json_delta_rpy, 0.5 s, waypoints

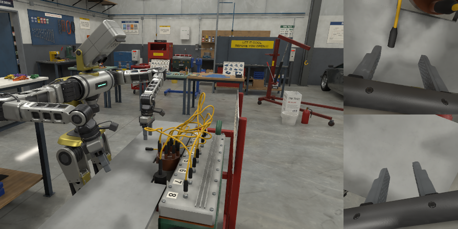R 391 -452 177, 28 19 -94, 56 -83 0, 40. L 358 45 102, 1 0 -100, 0 -100 0, 64. Base. Camera 830 -1159 610, -26 92 -28, 96 27 2

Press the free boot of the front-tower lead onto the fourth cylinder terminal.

{"right": {"position": {"x": 0.1, "y": 0.0, "z": -0.2}}, "left": {"position": {"x": 0.1, "y": 19.5, "z": -23.8}, "rotation": {"roll": -0.1, "pitch": 7.6, "yaw": -0.5}, "grip": 0.63}, "base": {"forward": 0.1, "left": -0.1, "turn_left": 0.0}}
